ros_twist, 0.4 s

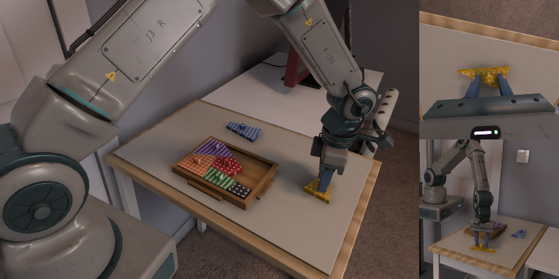R 513 -311 33, 1 1 -100, -99 -16 -1, 37. Camera -45 -314 501, 71 40 -58, 49 -87 0

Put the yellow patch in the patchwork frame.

twist: {linear: {x: 0.000, y: 0.003, z: 0.007}, angular: {x: 0.00, y: 0.00, z: 0.02}}
gripper: {position: 0.013}
